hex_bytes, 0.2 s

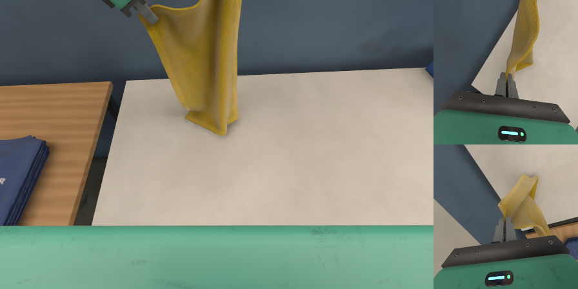R 27 166 554, 2 94 33, -33 32 -89, 3. L -151 245 504, 32 85 43, 45 26 -86, 3. Base. Head 0 57. Camera 665, 0 84 54, 100 0 0

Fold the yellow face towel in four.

8A17827F28747E0736F3D8DE73C7A386074C922FDF800800800800800
